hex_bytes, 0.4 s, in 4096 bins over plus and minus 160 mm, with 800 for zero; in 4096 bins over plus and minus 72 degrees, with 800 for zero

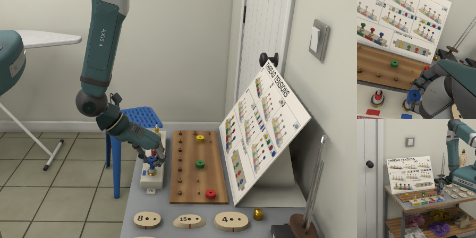R -74 538 788, 12 95 30, 93 0 -36, 15, tips 7 33 123, 22 61 125, 3 63 125. Camera 615, 0 46 89, 100 0 0

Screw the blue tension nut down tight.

7F27FB7F8769976936FE782B80B804800800800800800800
